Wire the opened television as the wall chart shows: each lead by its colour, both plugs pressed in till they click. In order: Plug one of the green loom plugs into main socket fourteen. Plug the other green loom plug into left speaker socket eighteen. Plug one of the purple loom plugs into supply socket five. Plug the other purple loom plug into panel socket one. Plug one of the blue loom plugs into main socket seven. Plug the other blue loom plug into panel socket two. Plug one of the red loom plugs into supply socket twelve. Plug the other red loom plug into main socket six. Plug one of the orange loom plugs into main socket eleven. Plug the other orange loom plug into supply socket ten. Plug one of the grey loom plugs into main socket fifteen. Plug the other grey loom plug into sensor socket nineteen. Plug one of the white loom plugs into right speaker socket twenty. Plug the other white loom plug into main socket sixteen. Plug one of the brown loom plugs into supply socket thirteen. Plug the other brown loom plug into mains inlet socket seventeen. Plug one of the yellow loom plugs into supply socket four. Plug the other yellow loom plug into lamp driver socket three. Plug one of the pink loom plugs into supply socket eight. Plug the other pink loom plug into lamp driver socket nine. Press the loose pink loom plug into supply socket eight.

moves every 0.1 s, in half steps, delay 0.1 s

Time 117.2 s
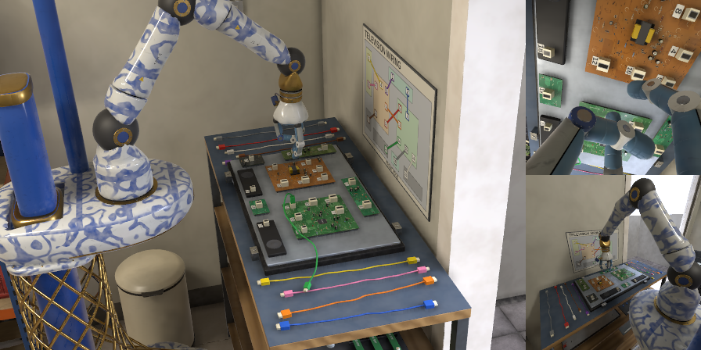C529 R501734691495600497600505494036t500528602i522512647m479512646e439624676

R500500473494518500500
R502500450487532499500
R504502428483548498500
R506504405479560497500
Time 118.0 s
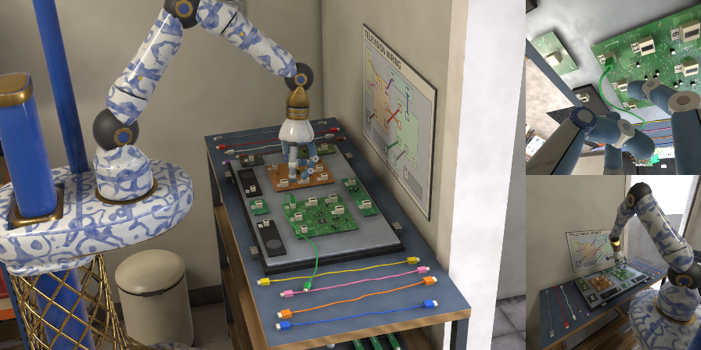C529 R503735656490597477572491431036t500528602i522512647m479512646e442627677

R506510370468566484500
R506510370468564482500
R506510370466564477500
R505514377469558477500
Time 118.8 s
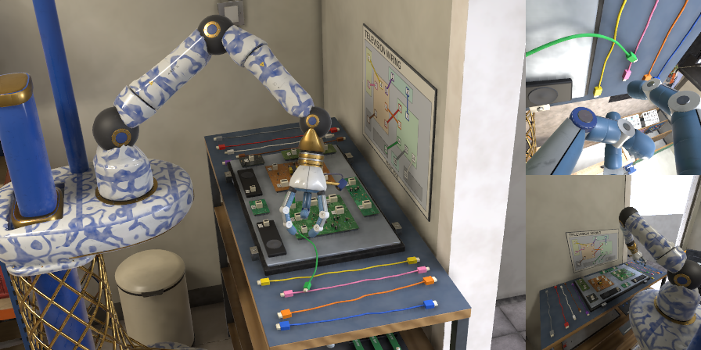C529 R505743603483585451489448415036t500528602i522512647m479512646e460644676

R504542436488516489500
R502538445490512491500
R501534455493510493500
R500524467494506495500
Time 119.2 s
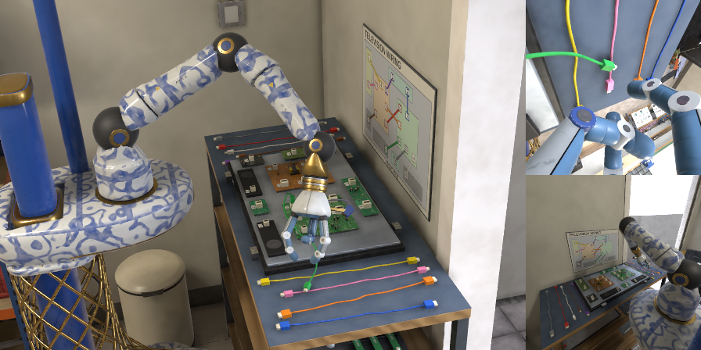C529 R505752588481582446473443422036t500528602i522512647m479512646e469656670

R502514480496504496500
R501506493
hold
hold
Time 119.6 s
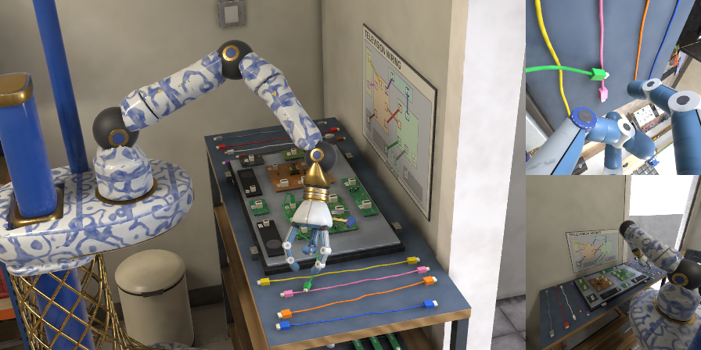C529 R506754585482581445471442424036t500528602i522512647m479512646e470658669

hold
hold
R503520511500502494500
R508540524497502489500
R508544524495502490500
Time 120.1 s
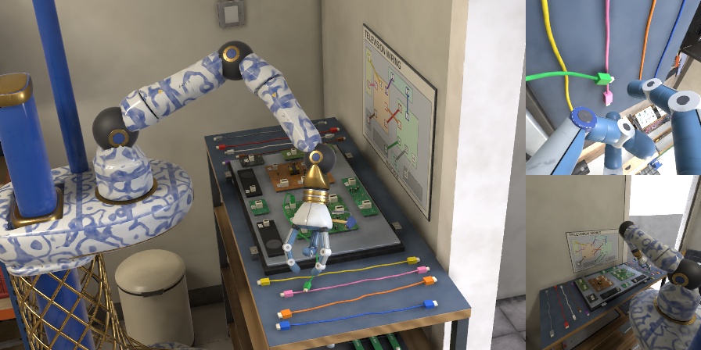C529 R506757587484582445468443424036t500528602i522512647m479512646e470659670

R506540517495502493500
R500532503
R495518490500500497500
R494508483
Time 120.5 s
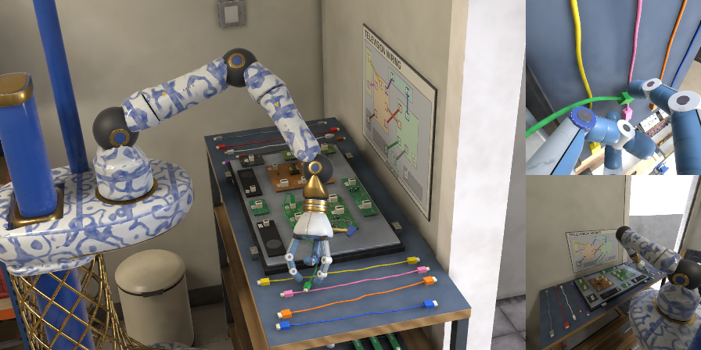C529 R507765589486581443465442426036t500528602i522512647m479512646e472665674

R494502483
R495500490
hold
hold
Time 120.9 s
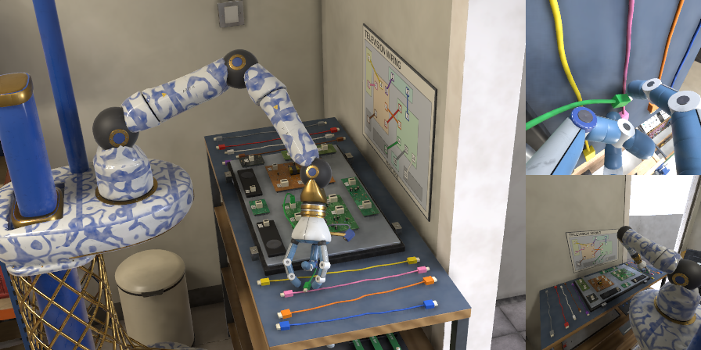C529 R506766587487581443465442426036t500528602i522512647m479512646e472665672

hold
Ri492496501m508496501
hold
Ri491495501m508496501
Ri489494498m511494498
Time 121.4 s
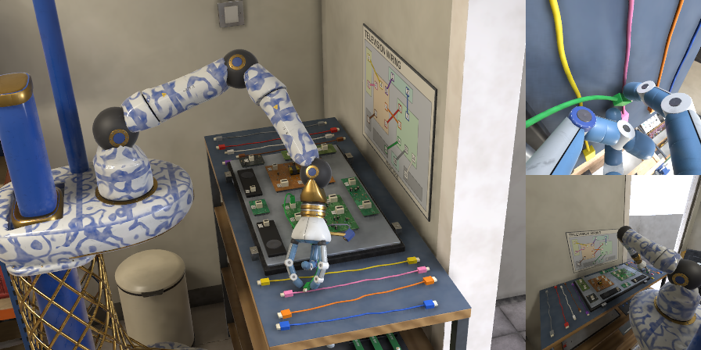C529 R506766587487581443465442426028t500528602i516509648m484509648e472665672

Ri490494497
Ri487493495m512493496
Ri486494494m513492495
hold
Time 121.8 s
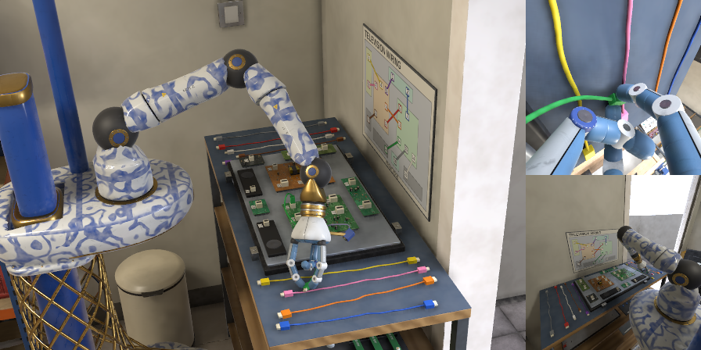C529 R506765587487581443465442426021t500528602i512504648m488506649e472665672

hold
Ri487497495
Rm513494494
hold
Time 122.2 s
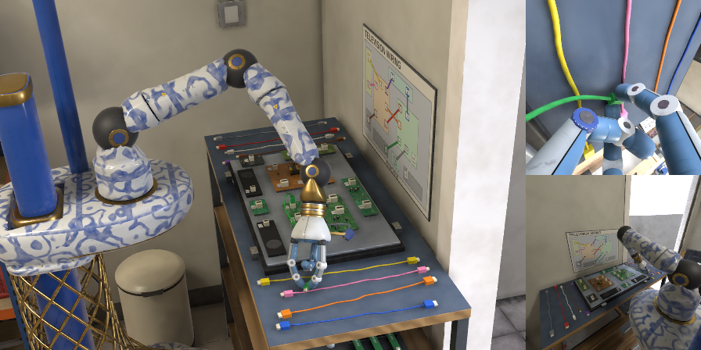C529 R506765587487581443465442426020t500528602i512504649m488506649e472665672

R501502501
R500490500
R500476500
R500466500
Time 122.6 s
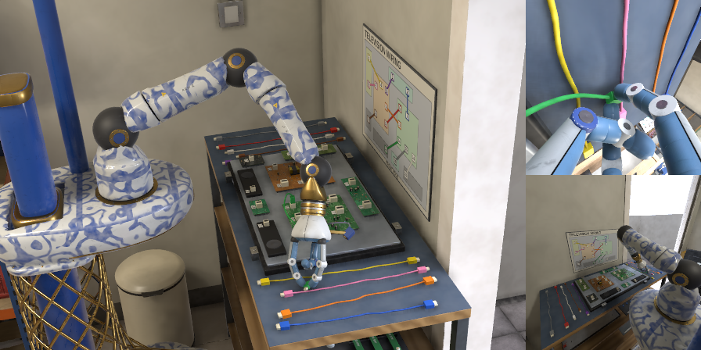C529 R506763587487581443465442426019t500528602i511502648m488503649e472663672

R500468500
R500480500
Rt500500499
R500498500t500500498
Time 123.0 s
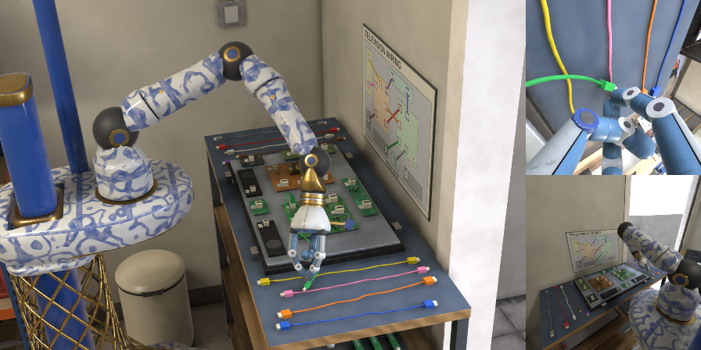C529 R506758587487581443465442426011t500528602i506502646m494501646e470660672

hold
hold
Rt500500501
hold
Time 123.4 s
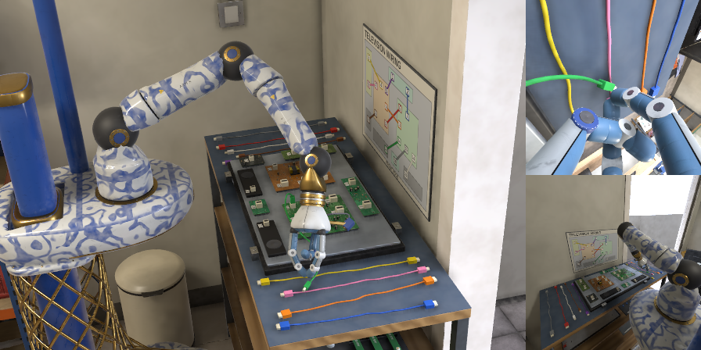C529 R506758587487581443465442426011t500528600i506502646m494501646e470660672

R500504500t500500502
R500510500
R500520500
R500528500
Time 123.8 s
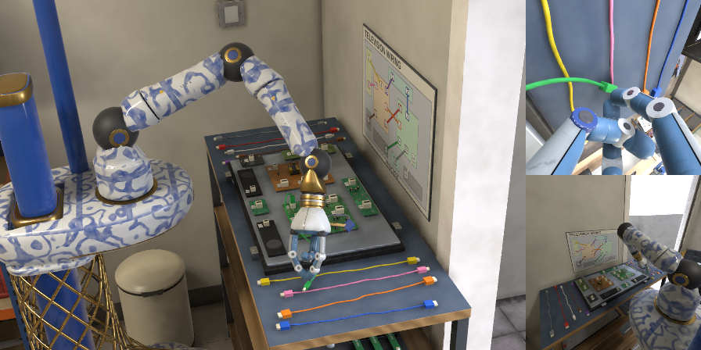C529 R506760587487581443465442426011t500528602i506502646m494501646e471661672

R500526500t500500499
R500518500t500500498
R497514500m504497497
Ri491496496m503495498
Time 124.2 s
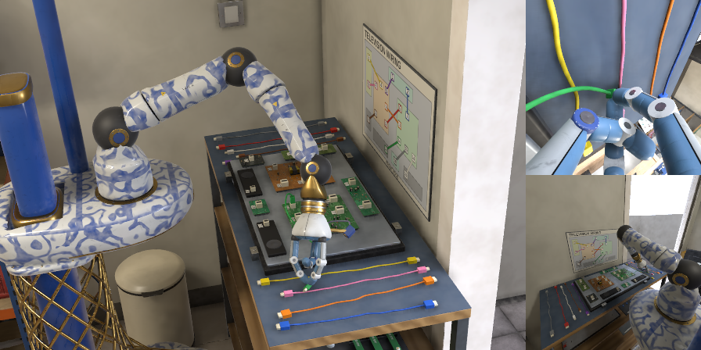C529 R506764587488581442465442426012t500528601i507504647m497504646e472664672

Ri491495495m502494498
Rt500500501
Rt500500502i499500499m498501501
Ri508505500m492505500
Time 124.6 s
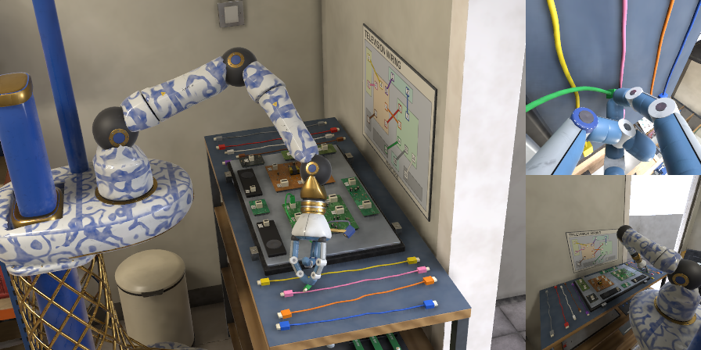C529 R506764587488581442465442427012t500528601i507504647m497504645e472664673

hold
R497508497i508504500m492505500
Rt500500499i509503499m491505500
Rt500500498i510505500m489506502
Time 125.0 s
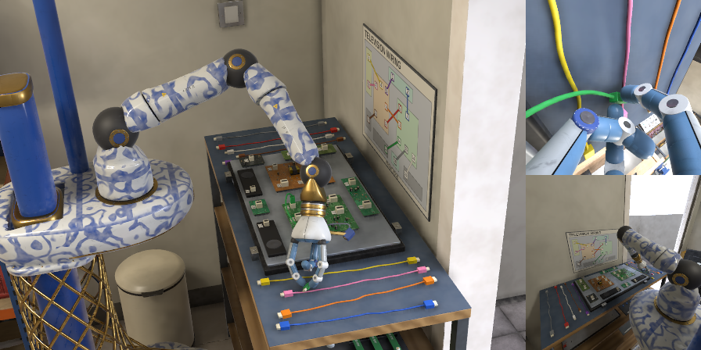C529 R506765587487581443465442426024t500528602i515509647m489509645e472665672

Ri506503500m491504501
Rm494502501
hold
Rt500500501m499499500
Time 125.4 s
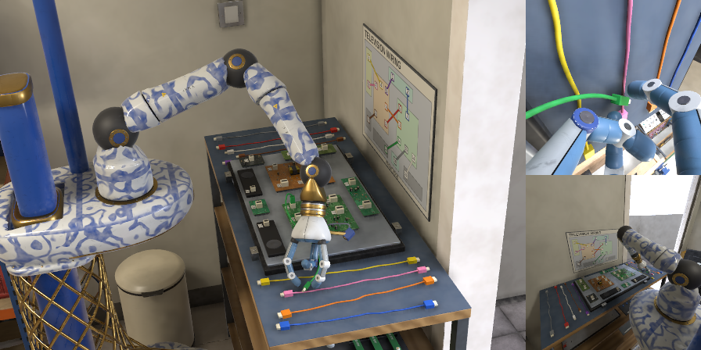C529 R506765587487581443465442426036t500528600i522512646m479513647e472665672

Rt500500502
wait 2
R500488500
R500476500
R500464500
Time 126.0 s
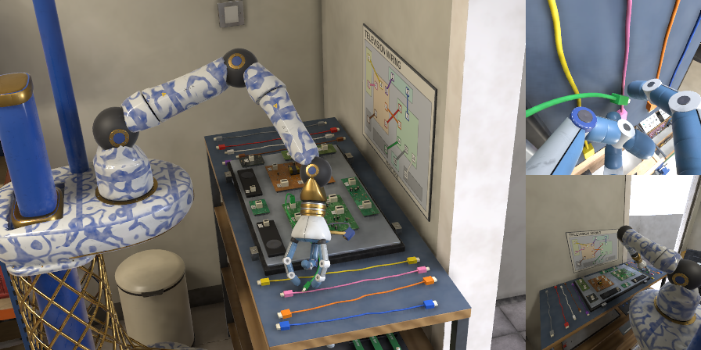C529 R506764587487581443465442426036t500528602i522512646m479512647e472664672

R500456500
R500460500
R500472500
R499486499
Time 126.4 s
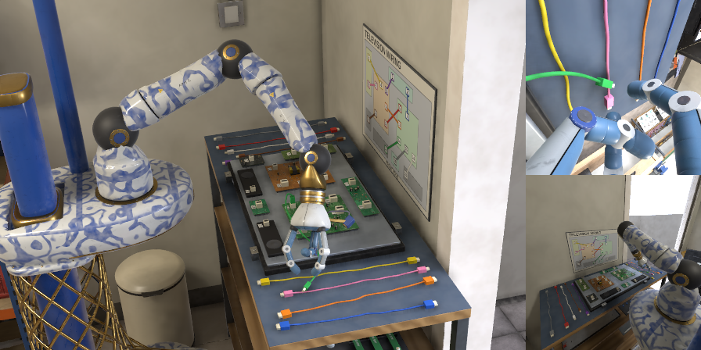C529 R506756587487581443465443426036t500528602i522512646m479512647e470659673

hold
hold
hold
R500494500
R500488500
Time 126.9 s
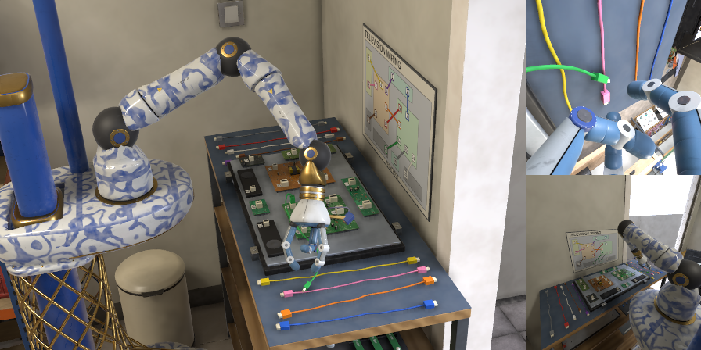C529 R506754587487581443465442426036t500528602i522512646m479512647e469658673

R500484500
R500482500
R500484500
R500488500
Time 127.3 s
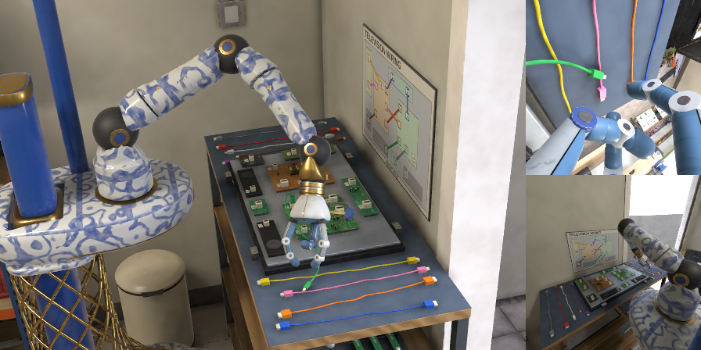C529 R506750587487581443465442426036t500528602i522512646m479512647e468655673

R500492500
hold
hold
hold
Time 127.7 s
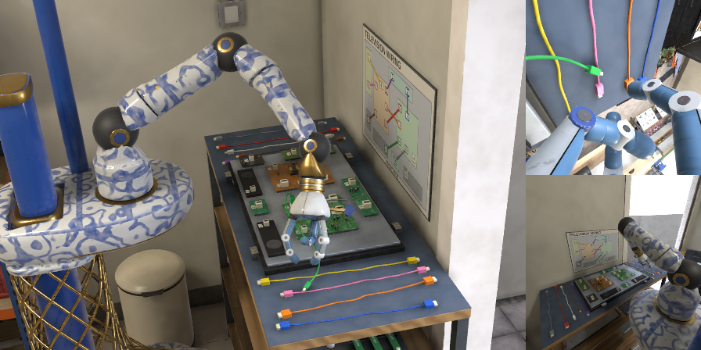C529 R506749587487581443465442426036t500528602i522512646m479512647e467655673

Ri498499500m502499500
hold
hold
hold
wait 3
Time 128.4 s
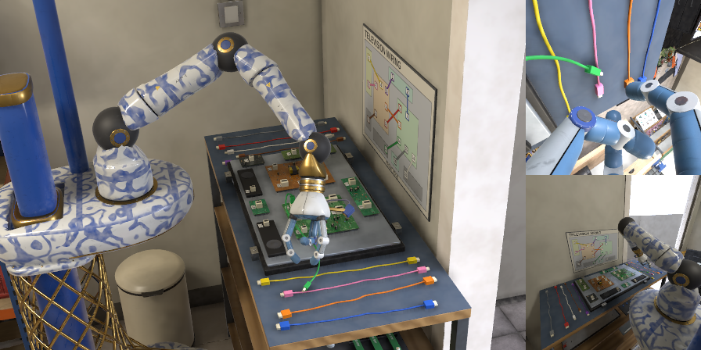C529 R506749587487581443465442426033t500528602i520511646m481511647e468655673

hold
hold
R504516504502506507500
R510534507505514513500
R514550508508520518500
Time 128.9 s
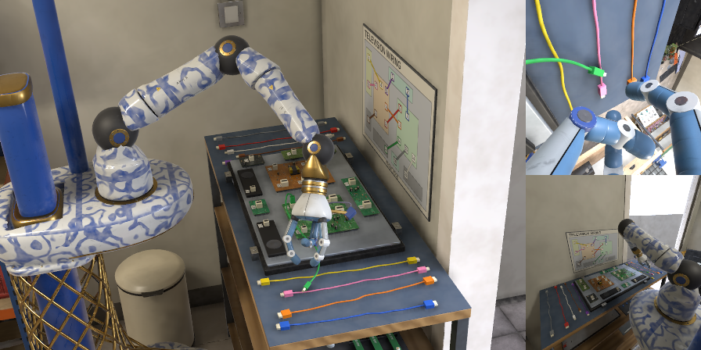C529 R507751587482581444464442427033t500528602i520511646m481511647e469657673

R513556509508522521500
R509552508506516517500
R504542504505510510500
R498528496
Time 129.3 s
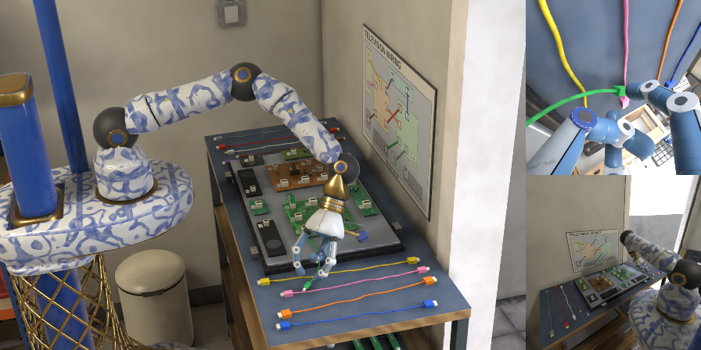C529 R508764589463580452462440429033t500528602i520511646m481511647e476674664

R492516488
R489506485
R491502486500500500500
R494500492
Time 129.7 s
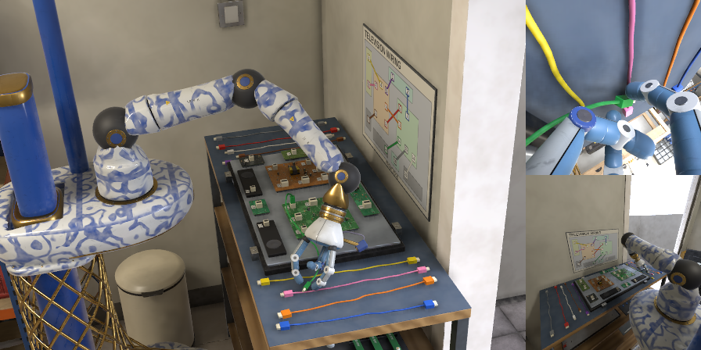C529 R507766587463580453462441429033t500528602i520511646m481511647e477675662

hold
hold
hold
Ri498499500m501499500
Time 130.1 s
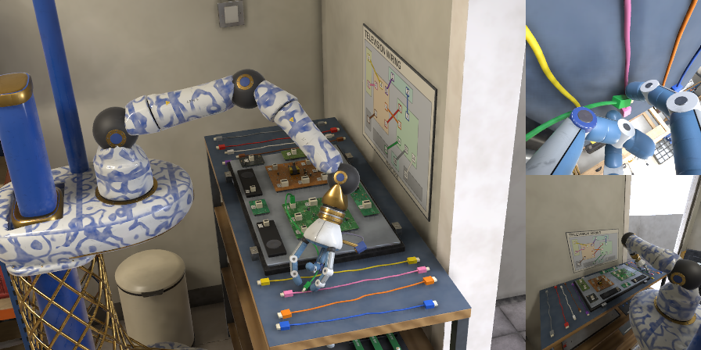C529 R506766586463580453462441429033t500528602i520511646m481511647e477675662

Ri492495501m508495501
hold
Ri491495500m509495500
R499500499i489494497m510495497
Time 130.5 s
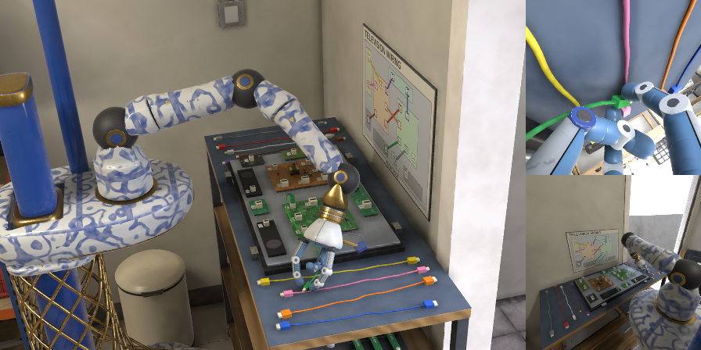C529 R507766586463580453462441429026t500528602i516509648m486508648e477675662

Ri490494497m507496498
Ri487493495m508496497
Ri485492494m510495496
Ri485492493m513495494
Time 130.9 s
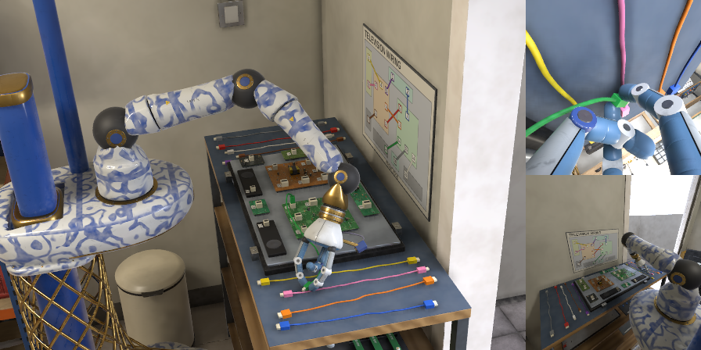C529 R507766586463580452462440429019t500528602i513507649m491503647e477675662

Rm516496492
Rt500500499m517499491
Rt500500498m518502490
hold
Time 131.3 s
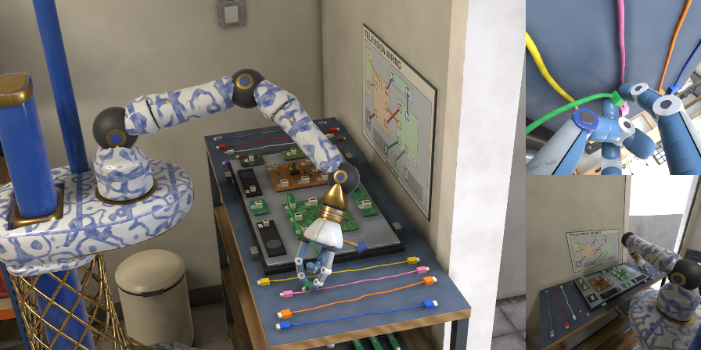C529 R507765586463580452462440429017t500528602i514507649m493500646e477675662

R497502503
R499490501
R499476501
R500468500
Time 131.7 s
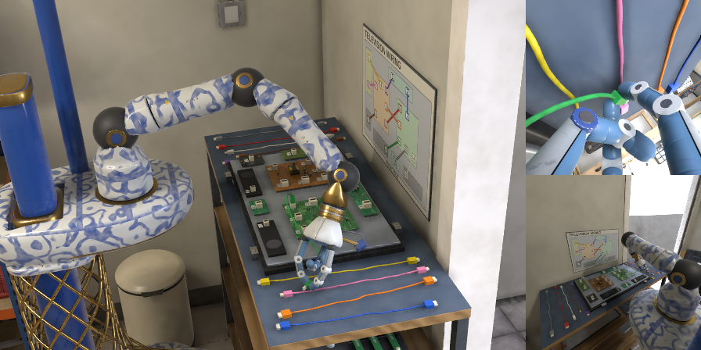C529 R506763586463580453462441429017t500528600i515505649m495501645e476673663

R500468500
R499480499
hold
R500498500
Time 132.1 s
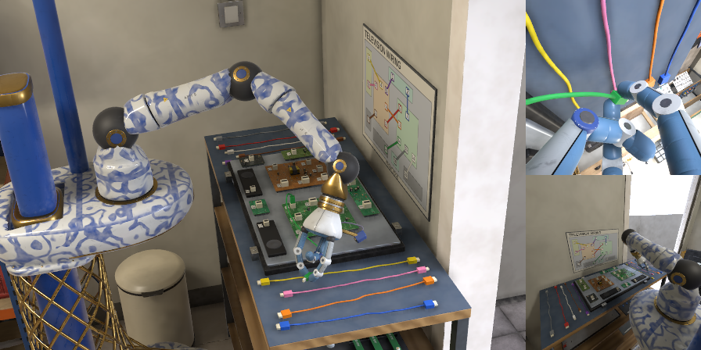C529 R506759586463580453462441429017t500528600i515505649m495501645e475670663

hold
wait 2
R500494500
R500486500
R501480499501496499500
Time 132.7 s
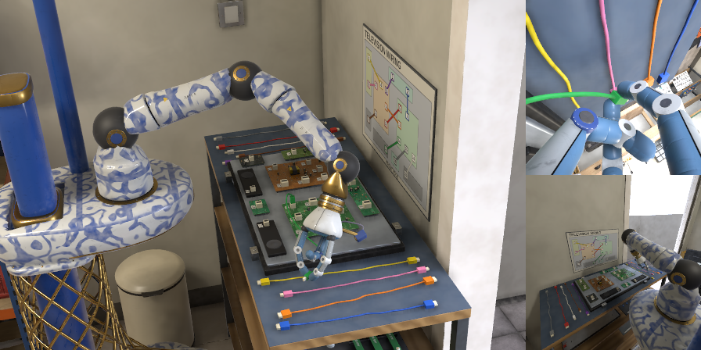C529 R506758586463580453462441429017t500528600i515504649m495501645e475670663

R501478499504492498500
R503476500507484498500
R503474500510478498500
R501478501513472495500
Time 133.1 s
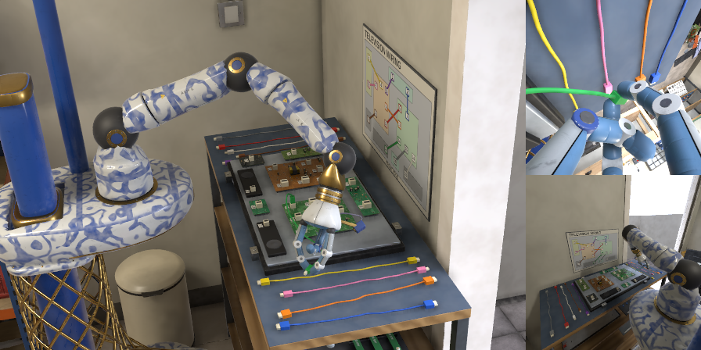C529 R507753586469582453468444423017t500528600i515504649m495501645e474664663

R500482500515466495500
R501488499515460495500
R501496499515456492500
R499498499514452491500
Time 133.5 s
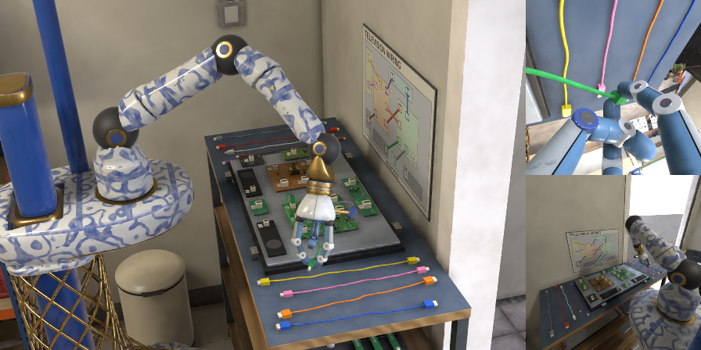C529 R508750586485588456489454412017t500528600i515504649m495501645e468652661

R499498499511452491500
R500498497508458494500
R500500500505464494500
R500500500505470494500
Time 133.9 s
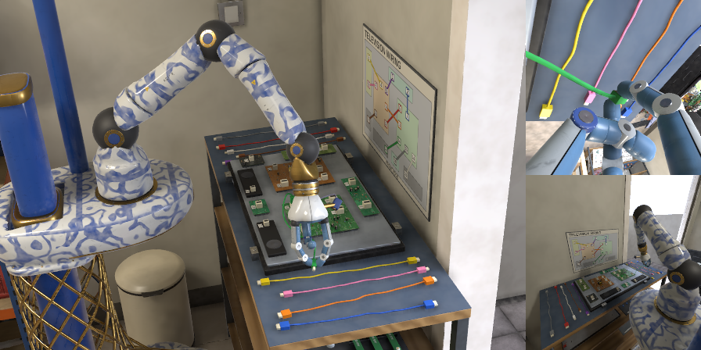C529 R509749586504592460518460410017t500528600i515504649m495501645e461641655

R499498499505476494500
R499498499501484496500
R500500500500490497500
R501500501501494499500
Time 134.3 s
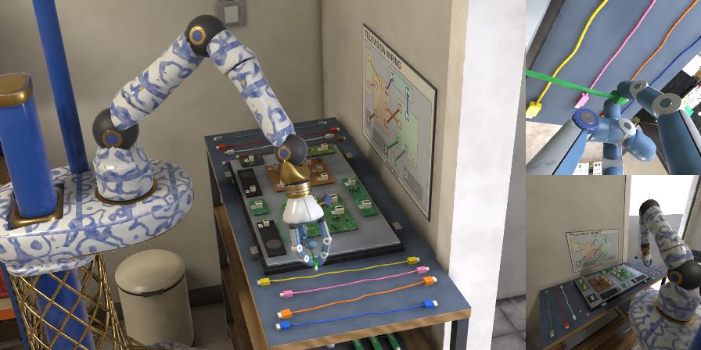C529 R509749586514592463531461413017t500528600i516504649m495501645e457636649

R500500500
hold
hold
hold
R500500494 B500502500
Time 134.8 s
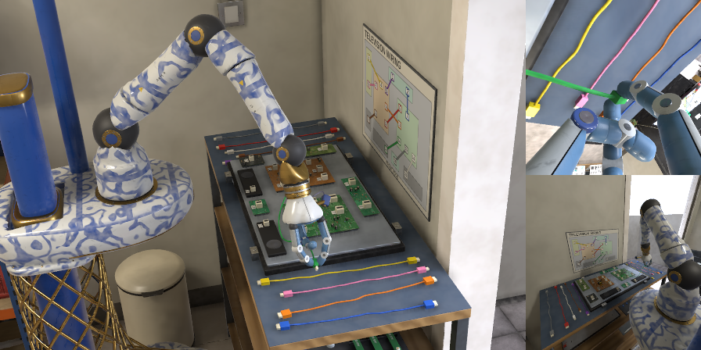C529 R509749586515592464532461414017t500528600i516504649m495501645e456635648

R502500489 B500505500
R502498486 B500508500
R503498481 B500510500
R505500477 B500511500
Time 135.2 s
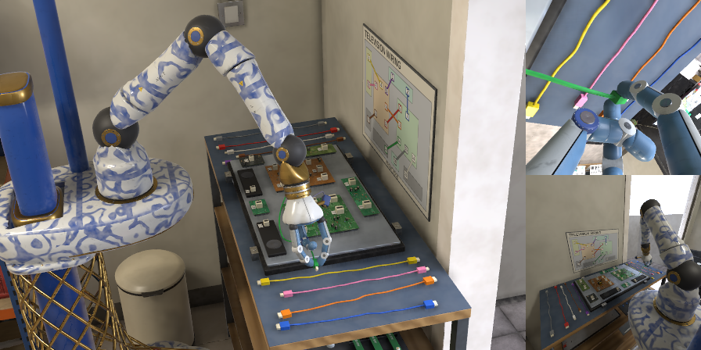C529 R509749586515592464532461414017t500528600i516504649m495501645e456635648

R505500474 B500513500
R505500474 B500514500
R505498474 B500514500
R505500474 B500513500
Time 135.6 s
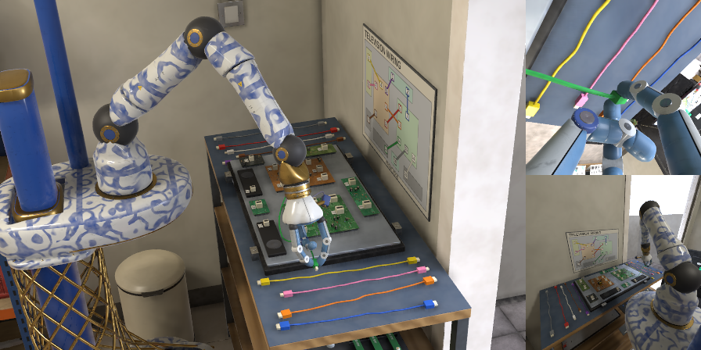C529 R509749586515592464532461414017t500528600i516504649m495501645e455637650

R503500479 B501511500
R504500484 B501508500
R502500489 B500506500
R500500494
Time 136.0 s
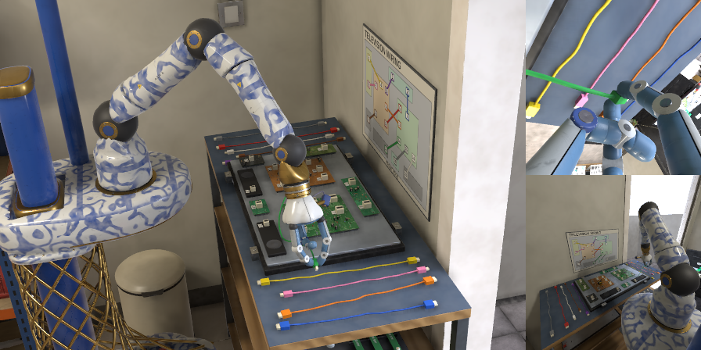C529 R509749586515592464532461414017t500528600i516504649m495501645e455639651

hold
hold
hold
hold
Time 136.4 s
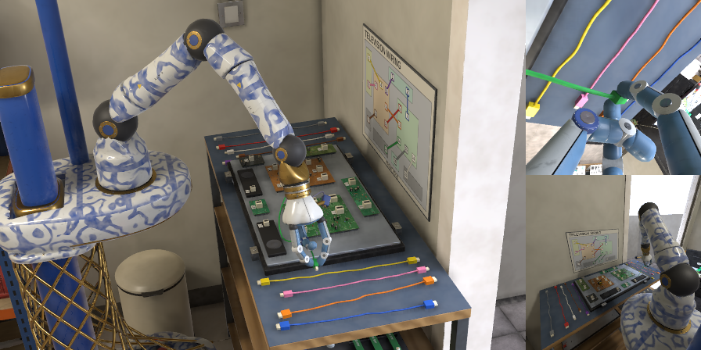C529 R509749586515592464532461414017t500528600i516504649m495501645e455639651

R497500500500494497500
R496500502498486496500
R490500502498472493500
R486500503497460492500
